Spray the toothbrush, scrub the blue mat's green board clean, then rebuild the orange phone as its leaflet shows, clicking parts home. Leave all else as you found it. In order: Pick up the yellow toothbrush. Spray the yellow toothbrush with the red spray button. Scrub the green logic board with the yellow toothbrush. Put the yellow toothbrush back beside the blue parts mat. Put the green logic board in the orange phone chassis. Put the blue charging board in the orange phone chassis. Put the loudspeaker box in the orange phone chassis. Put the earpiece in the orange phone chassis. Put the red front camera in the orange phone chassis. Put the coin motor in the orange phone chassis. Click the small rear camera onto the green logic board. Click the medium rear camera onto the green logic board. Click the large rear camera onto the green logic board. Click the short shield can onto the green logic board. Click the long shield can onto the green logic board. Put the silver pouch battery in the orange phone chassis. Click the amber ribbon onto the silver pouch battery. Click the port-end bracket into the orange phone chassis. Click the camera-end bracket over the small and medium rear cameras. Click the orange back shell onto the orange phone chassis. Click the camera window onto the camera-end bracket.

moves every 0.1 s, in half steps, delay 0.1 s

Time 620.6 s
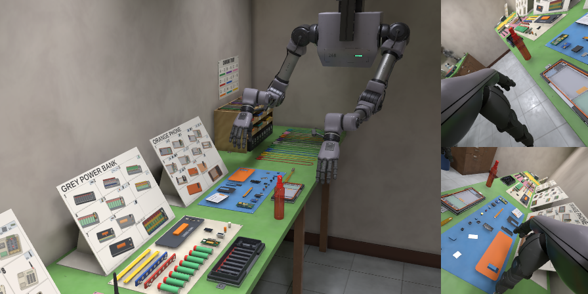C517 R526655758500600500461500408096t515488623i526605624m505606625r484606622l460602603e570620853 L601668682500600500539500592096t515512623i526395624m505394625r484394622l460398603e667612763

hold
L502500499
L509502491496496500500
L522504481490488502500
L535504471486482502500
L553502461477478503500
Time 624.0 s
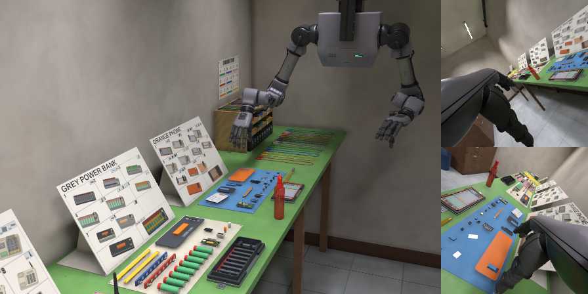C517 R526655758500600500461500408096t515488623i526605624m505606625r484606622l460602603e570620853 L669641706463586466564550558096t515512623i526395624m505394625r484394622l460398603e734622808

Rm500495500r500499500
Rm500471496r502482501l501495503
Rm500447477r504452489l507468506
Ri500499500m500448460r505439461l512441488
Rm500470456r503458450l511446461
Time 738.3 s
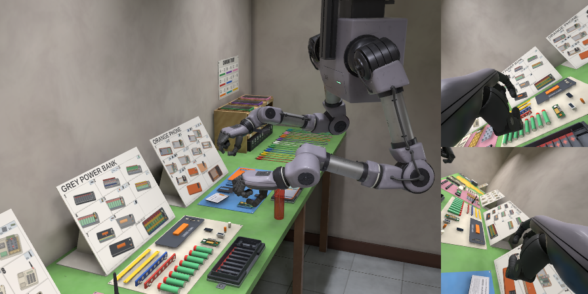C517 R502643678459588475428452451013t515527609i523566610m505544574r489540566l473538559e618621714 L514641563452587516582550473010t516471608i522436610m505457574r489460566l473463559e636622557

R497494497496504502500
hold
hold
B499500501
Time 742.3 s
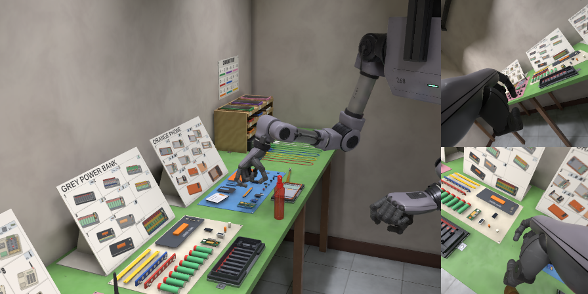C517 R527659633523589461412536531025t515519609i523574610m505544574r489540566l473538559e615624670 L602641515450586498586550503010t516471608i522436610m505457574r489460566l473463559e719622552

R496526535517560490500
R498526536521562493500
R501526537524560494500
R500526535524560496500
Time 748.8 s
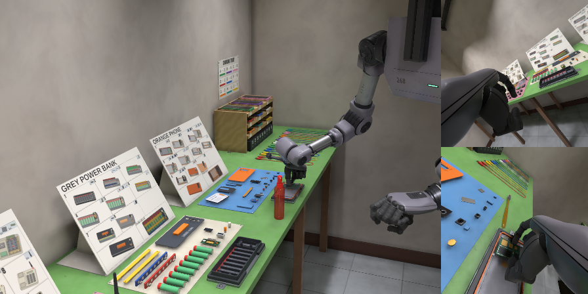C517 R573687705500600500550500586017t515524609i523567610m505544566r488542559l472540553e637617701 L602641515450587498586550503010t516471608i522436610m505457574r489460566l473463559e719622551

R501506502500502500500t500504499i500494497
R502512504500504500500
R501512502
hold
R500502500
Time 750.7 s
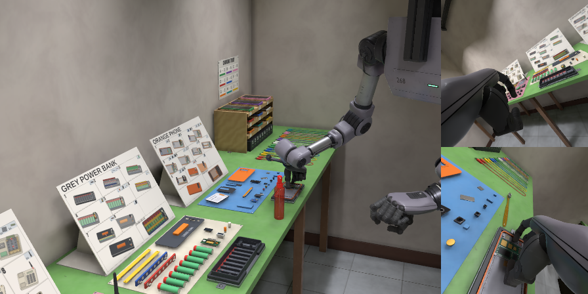C517 R573689705500600500552500586025t515519609i523573609m505544568r489541561l473539555e636618700 L602641515450586498586550503010t516471608i522436610m505457574r489460566l473463559e719622551

R501498502t500500499m500500503r500500503
R501494502m500500502r500500502
R504486500i500502501l500500501
R505480498i500499500
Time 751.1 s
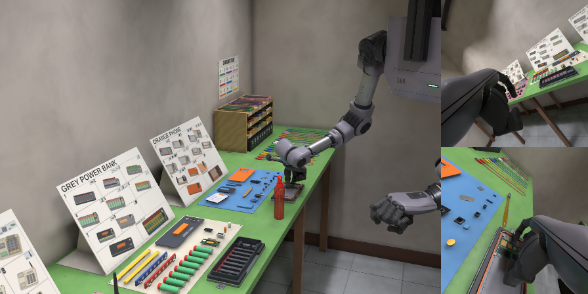C517 R573689705500600500552500586026t516519608i524576609m505544573r489540565l473538559e636618700 L602641515450587498586550503010t516471608i522436610m505457574r489460566l473463559e719622551

R508476494i500497500
R510476493
R511482495i500498500
R505492498
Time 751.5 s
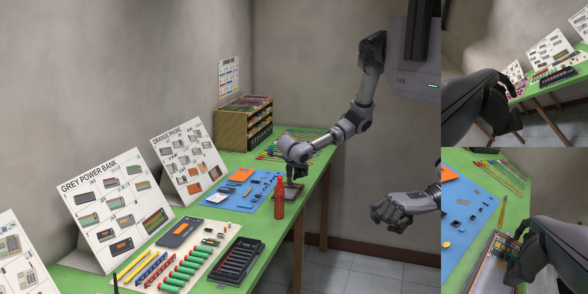C517 R575684704500600500552500586025t516519608i523575610m505544574r489540566l473538559e638616703 L602641515450587499586550503010t516471608i522436610m505457574r489460566l473463559e719622551

R502498499
hold
hold
R493490494500492500500t500502500
R484480488500480500500t500504500i500496499m500500499
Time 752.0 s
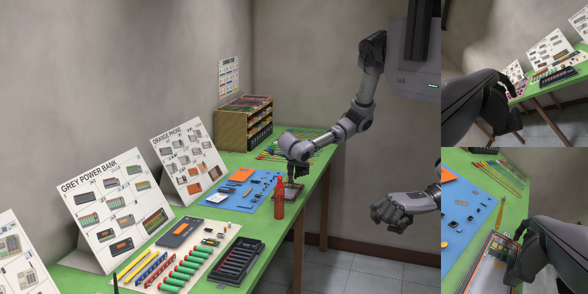C517 R576683704500600500552500586025t516519608i523574610m505544574r489540566l473538559e639616704 L602641515450587498586550503010t516471608i522436610m505457574r489460566l473463559e719622551

R465484476500464500500t500501500i500499500m500500501
R452494466500448500500t500502500i500498500m500500501
R445500461500440500500t500507499i499494498m500500498r500500498l500500498
R444502462501436502500t500499500i500499500m500500499r500500501l500499500
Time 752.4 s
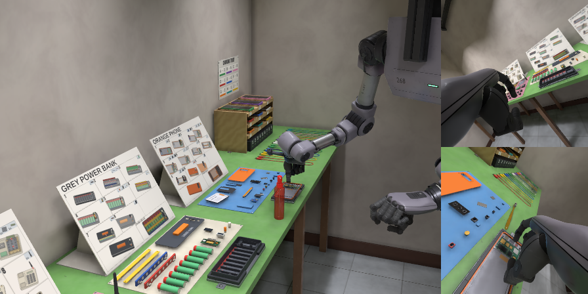C517 R569680699500600499529501596021t516521608i523572609m505544575r489540566l473538559e639619699 L602641515450586498586550503010t516471608i522436610m505457574r489460566l473463559e719622552

R442502462501436502500t500499501r500500501l500500501
R443502460501434502500t500497501m500500501
R442502458501434502500m500500501
R444502462501436502500
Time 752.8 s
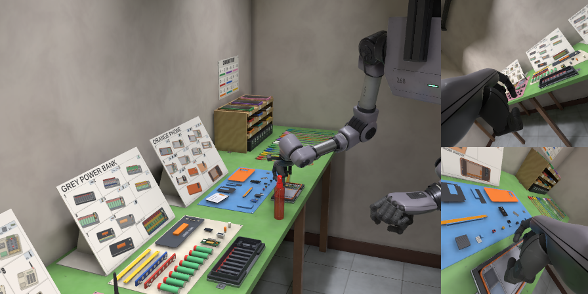C517 R557680691501600500482500598020t516522609i523571609m505544574r489540566l473538560e639622691 L602641515450587498586550503010t516471608i522436610m505457574r489460566l473463559e719622552

R441502461499434503500
R441502461498434501500
R442502462498436501500
R444502462499438503500
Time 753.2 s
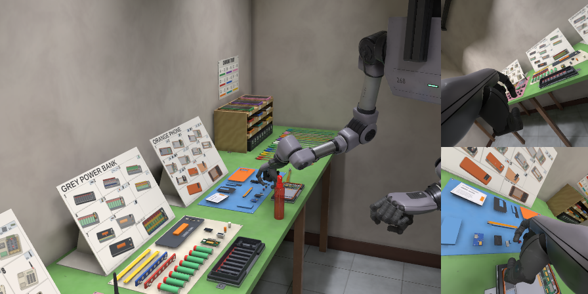C517 R544681683501600500439500579020t516522609i523571609m505544574r489540566l473538560e637623688 L602641515450587498586550503010t516471608i522436610m505457574r489460566l473463559e719622552

R446504463499440503500
R452506466499446503500
R466512478498462501500
R479518487498478501500
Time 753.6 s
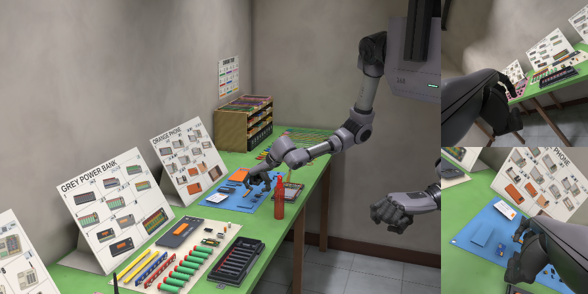C517 R533682675500600501411500546020t516522609i523571609m505544574r489540566l473538560e633623688 L602641515450586498586550503010t516471608i522436610m505457574r489460566l473463559e719622552

R490518493498490501500
R499512498
hold
R500502500
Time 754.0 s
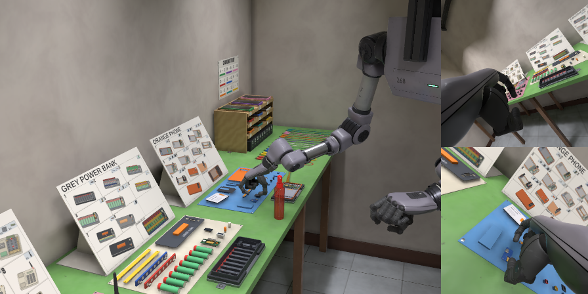C517 R531685673500600500407500537020t516522609i523571609m505544574r489540566l473538560e631623687 L602641515450587498586550503010t516471608i522436610m505457574r489460566l473463559e719622552

hold
hold
hold
R501504502500506500500
R501510502500512500500
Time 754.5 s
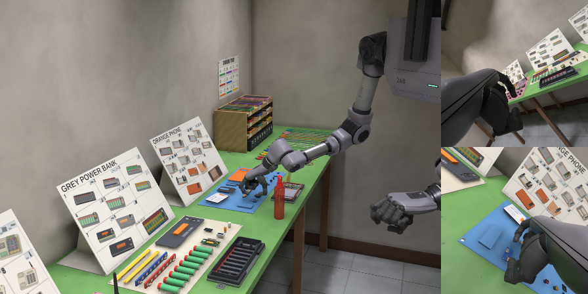C517 R530685673500600500407500537020t516522609i523571609m505544574r489540566l473538560e631623687 L602641515450587498586550503010t516471608i522436610m505457574r489460566l473463559e719622551

R500516500500518500500
R500518500500522500500
R501518502500518500500
R501518502500510500500
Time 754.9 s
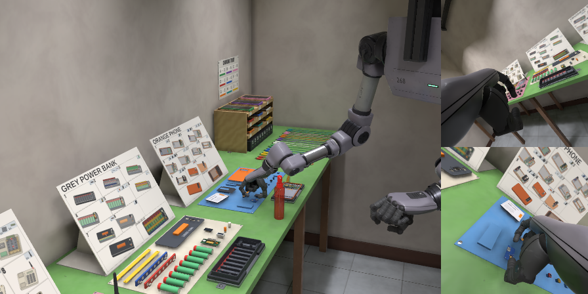C517 R531688673500600500412500548020t516522609i523571609m505544574r489540566l473538560e630624684 L602641515450587498586550503010t516471608i522436610m505457574r489460566l473463559e719622552

R500514500
R500510500
R500504500
hold
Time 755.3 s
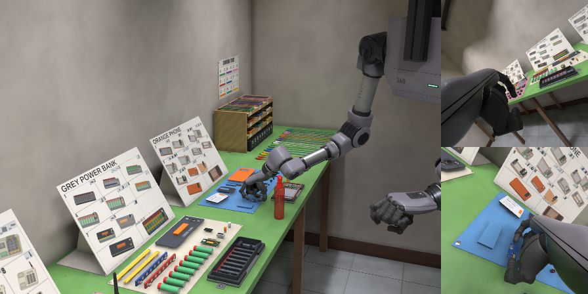C517 R531691674500600500414500552020t516522609i523571609m505544574r489540566l473538560e629625682 L602641515450587498586550503010t516471608i522436610m505457574r489460566l473463559e719622552

hold
Rt500504500i500497501
Rt500505500i500495501
Ri500495500
Ri500494500
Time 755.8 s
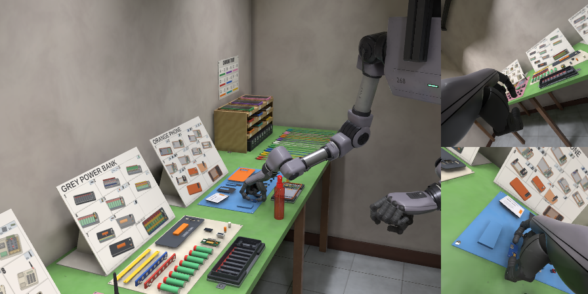C517 R531691674500600500414500552015t516526609i523567610m505544574r489540566l473538560e629625682 L602641515450587498586550503010t516471608i522436610m505457574r489460566l473463559e719622551

Rt500497499i500499499
Rt500500499i500497498m500500499r500500499l500500499
Rm500500497r500500497l500500497
Rt500503499i500497499
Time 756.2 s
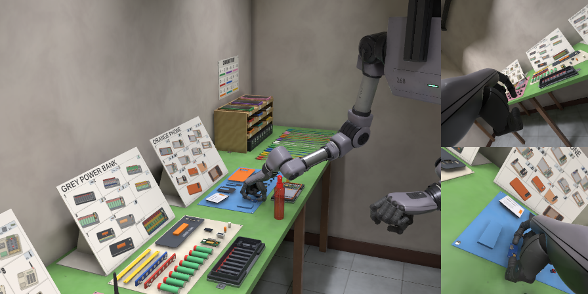C517 R531691674500600500414500552014t516525608i522564609m505544574r489540566l473538559e629625682 L602641515450587498586550503010t516471608i522436610m505457574r489460566l473463559e719622551

Rm500500497r500500497l500500497
Ri500496499m500500497r500500497l500500498
Rm500500497l500500498
R500490500m500500497r500501497l500501498
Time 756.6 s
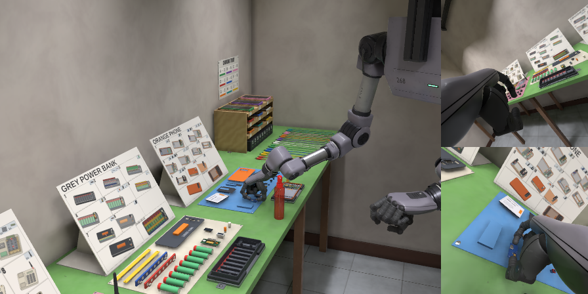C517 R531691674500600500414500552013t515526608i522564609m505544569r489540562l473538556e629625682 L602641515450587498586550503010t516471608i522436610m505457574r489460566l473463559e719622551

R503470501
R523458503
R557462505
R587476509
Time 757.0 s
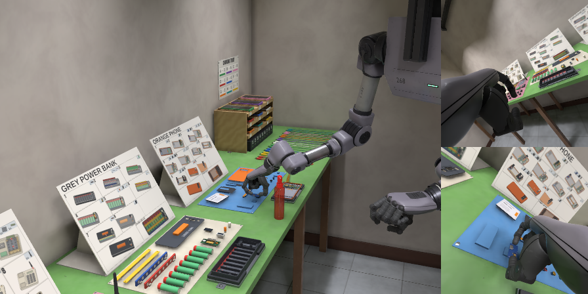C517 R534685674500600500414500552013t515526608i522564609m505544567r488541559l473539554e632624684 L602641515450586499586550503010t516471608i522436610m505457574r489460566l473463559e719622551

R604490513
R604502513
R598508509
R576512508
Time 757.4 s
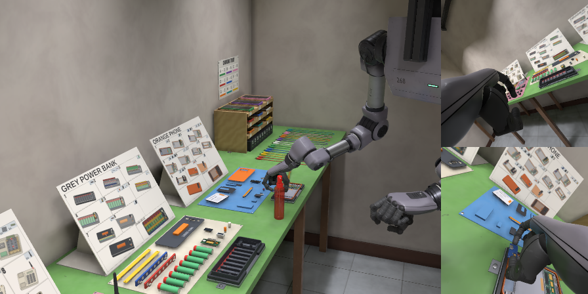C517 R555683676500600500414500552013t515526608i522564609m505544567r488541559l473539554e650621692 L603641515450587499586550503010t516471608i522436610m505457574r489460566l473463559e719622551

R551516506
R523516503
R509514500
R502508499
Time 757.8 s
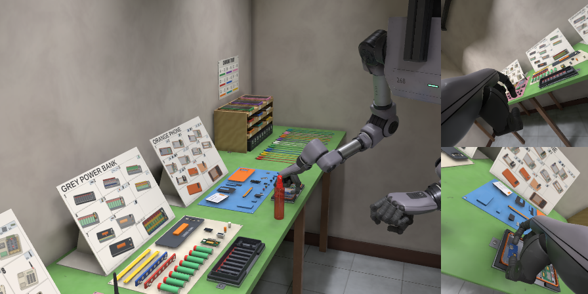C517 R564686677500600500414500552013t515526608i522564609m505544567r488541559l473539554e660618693 L602641515450587498586550503010t516471608i522436610m505457574r489460566l473463559e719622551

R500504500
hold
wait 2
R498502501500504500500
R498506501500508500500
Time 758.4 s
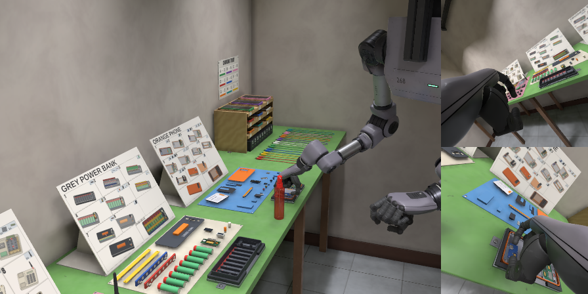C517 R565687677500600500414500552013t515526608i522564609m505544567r488541559l473539554e660618692 L602641515450587498586550503010t516471608i522436610m505457574r489460566l473463559e719622552

R498508501500508500500
R500510500502506499500
R501508502
hold
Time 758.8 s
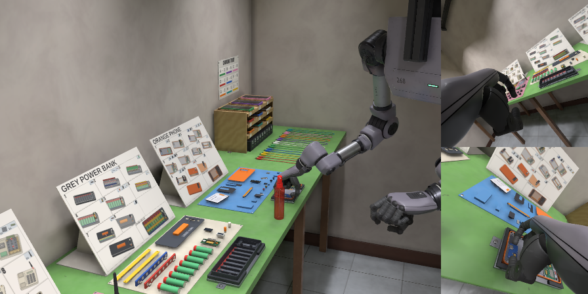C517 R564688677500600500417500556013t515526608i522564609m505544567r488541559l473539554e659619691 L602641515450587498586550503010t516471608i522436610m505457574r489460566l473463559e719622552

hold
R500500500
hold
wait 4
Rt501501500i500498499
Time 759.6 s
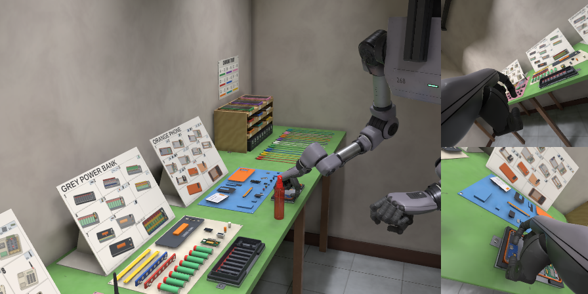C517 R564689678501600501417500556013t515526608i522564609m505544567r488541559l473539554e659619690 L602641515450587498586550503010t516471608i522436610m505457574r489460566l473463559e719622551

Rt499500500i500499500
Rt500499500i500501500
hold
Rt500498500i500502500
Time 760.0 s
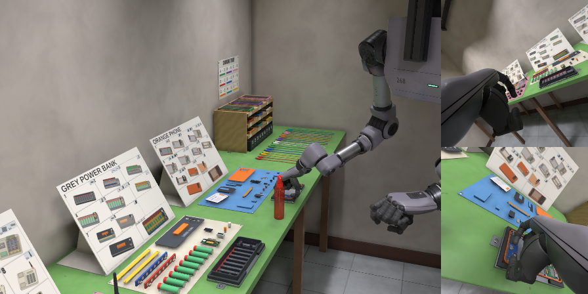C517 R564689678501600501417500556014t515525608i522564609m505544567r488541559l473539554e659619690 L602641515450587498586550503010t516471608i522436610m505457574r489460566l473463559e719622551

Rt500497500i500504500m500500502r500500501l500500501
Rt500497500i500505500m500500504r500499504l500499503
Rm500500505r500499505l500499504
Rm500500504r500499505l500499504
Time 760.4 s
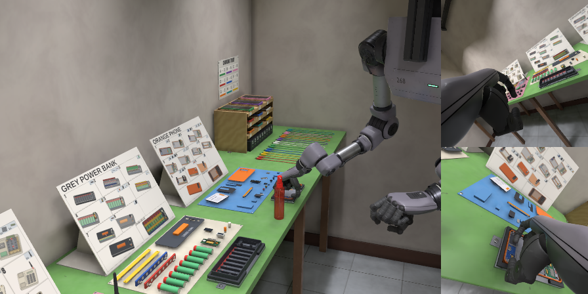C517 R564689678501600501417500556019t515522608i523569609m505543570r489541562l473538556e659619690 L602641515450587498586550503010t516471608i522436610m505457574r489460566l473463559e719622551

Ri500501500m500500503
R500498500
R500496500
R501492502
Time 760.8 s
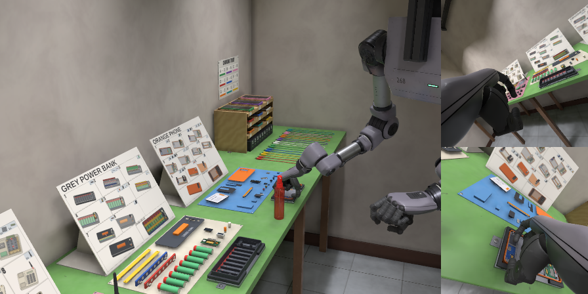C517 R564688678501600501417500556020t515522608i523570609m505543574r489540565l473537559e659619690 L602641515450587498586550503010t516471608i522436610m505457574r489460566l473463559e719622551

R503484503
R505478506
R507474510
R507478510
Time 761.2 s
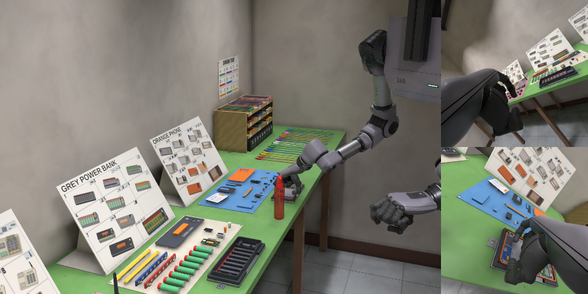C517 R565685679501600501417500556020t515522608i523570609m505543574r489540566l473537559e660618692 L602641515450587498586550503010t516471608i522436610m505457574r489460566l473463559e719622551

R506488508
R502494505
R501498502
hold
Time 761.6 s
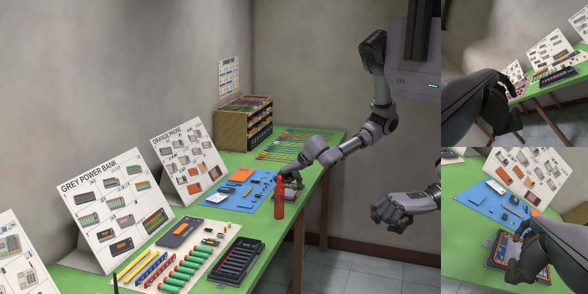C517 R566682680500600501417500556020t515522608i523570609m505543574r489540566l473537559e661617695 L602641515450587498586550503010t516471608i522436610m505457574r489460566l473463559e719622551

hold
R484500503t501501500
R465498505t501504499i500496499
R442494506t500501500i500499500
R427494508498500501500t500502500i500498500
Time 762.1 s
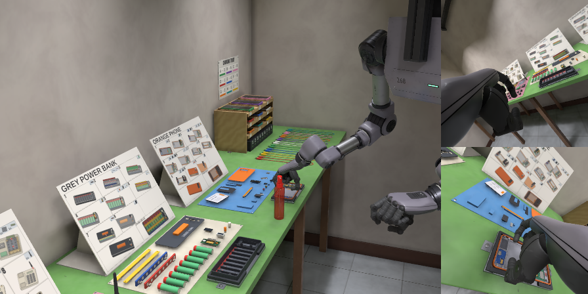C517 R563682681501600501417500556019t516523608i523570609m505543574r489540566l473537559e658617696 L602641515450587498586550503010t516471608i522436610m505457574r489460566l473463559e719622551

R418494512t501507499i500494498m500500498r500500498l500500498
R418494512t500499500i500499500m500500501r500500501l500500501
R423498510t500498501i500502501m500500501r500500501l500500501
R429502508501498502500
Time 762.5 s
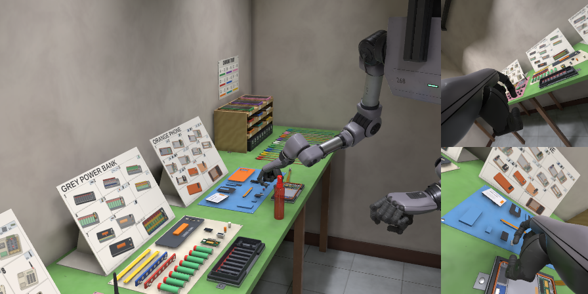C517 R546681683500600500417501556012t516527607i523565608m505543573r489540565l473537558e643619697 L602641515450586498586550503010t516471608i522436610m505457574r489460566l473463559e719622552

R452510506
R477516503
R496516500
R497510499
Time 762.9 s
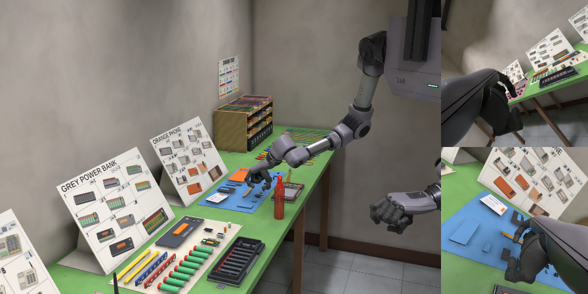C517 R536683684500600500417500556017t516524609i523568610m505543574r489540566l473537560e634620695 L602641515450586498586550503010t516471608i522436610m505457574r489460566l473463559e719622552

R500504500
hold
hold
hold
hold
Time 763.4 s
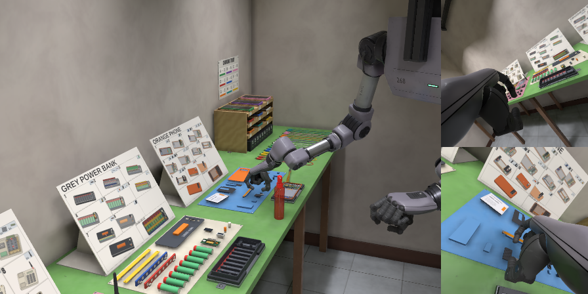C517 R535684684500600500417500556017t516524609i523568610m505543574r489540566l473537560e634621694 L602641515450587498586550503010t516471608i522436610m505457574r489460566l473463559e719622552

R501514502500498500500
R501526502500494500500
R500526500500494500500
R500520500500496500500
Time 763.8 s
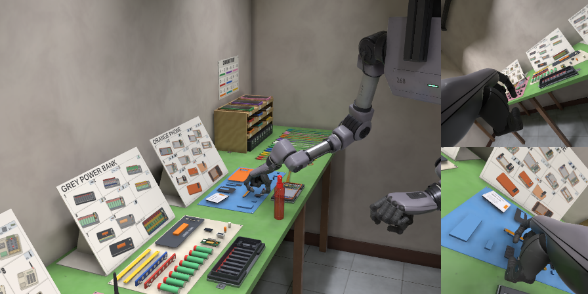C517 R536688684500600500415500553017t516524609i523568610m505543574r489540566l473537560e634621694 L602641515450587498586550503010t516471608i522436610m505457574r489460566l473463559e719622551

R498512501
R500508500
R500502500
hold
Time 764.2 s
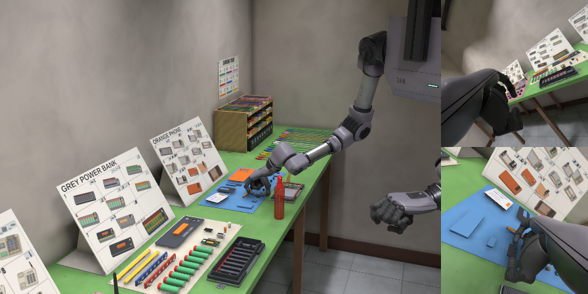C517 R536690684500600500415500552017t516524609i523568610m505543574r489540566l473537560e634621692 L602641515450587498586550503010t516471608i522436610m505457574r489460566l473463559e719622552

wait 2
Rt500502500i500498500
Rt500506500i500495500
hold
Ri500495500
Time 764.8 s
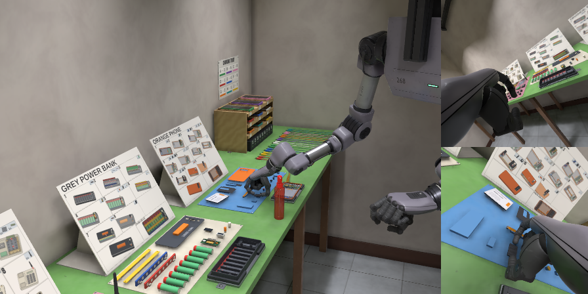C517 R536690684500600500415500552012t516527609i523565610m505543574r489540566l473537560e634621693 L602641515450587498586550503010t516471608i522436610m505457574r489460566l473463559e719622552

Rt500499500i500495500
Rt500498499i500498499
Rt501502498i500497498m500500497r500500498l500500498
Rr500500497
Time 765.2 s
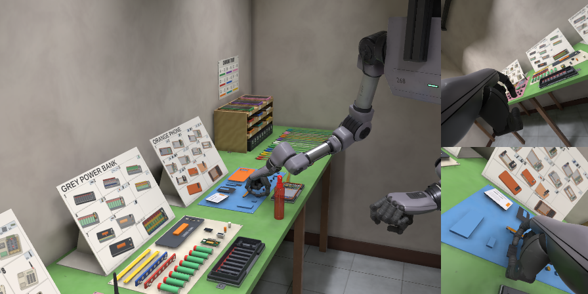C517 R536690684500600500415500552011t515527609i522562610m505543574r489540566l473537560e634621693 L602641515450587498586550503010t516471608i522436610m505457574r489460566l473463559e719622551

Rt501506498i500495498m500500497r500500497l500500497
Rt500507498m500500497r500500497
Rm500500497r500500497l500500498
Ri500494498m500500497r500500497l500500498
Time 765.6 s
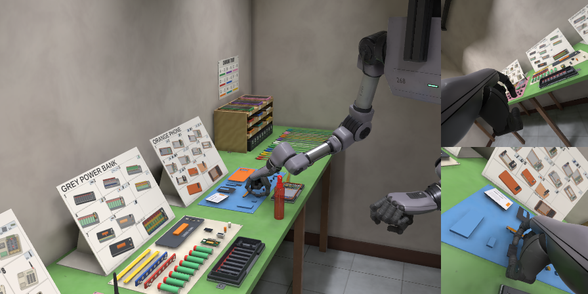C517 R536690684500600500415500552011t515527608i522562610m505544570r489540562l473537556e634621693 L602641515450587498586550503010t516471608i522436610m505457574r489460566l473463559e719622551

Rm500500497r500500497l500500498
R500498500m500500497r500501497l500500498
R502482499
R508464499m500500497r500501498l500501498
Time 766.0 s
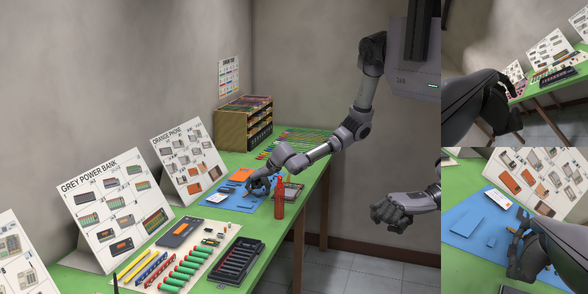C517 R536690684500600500415500552010t515528608i522562610m505544566r488541558l473538554e634621693 L602641515450587498586550503010t516471608i522436610m505457574r489460566l473463559e719622551

R539462494
R573474487
R592490485m500501499r500501499l500501499
R586504486499502498500
